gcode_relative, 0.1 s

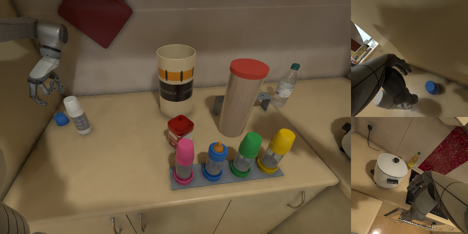R 506 -359 343, 0 0 -100, 25 -97 0, 63, tips 12 11 134, 25 90 136, 7 90 135, -11 43 71. L 519 663 154, -1 -1 -100, 100 -10 -1, 67, tips 12 -10 133, 25 -92 135, 7 -93 135, -11 -43 71. Base. Head 18 42. Camera 135 27 546, 71 22 -67, 30 -95 0

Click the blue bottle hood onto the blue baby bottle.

T1 G91 G1 X0.0 Y0.0 Z0.0 A0.0 B0.0 C0.0 S62.3
T2 G91 G1 X-0.4 Y6.6 Z-15.5 A-0.1 B-0.1 C1.4 S67.0
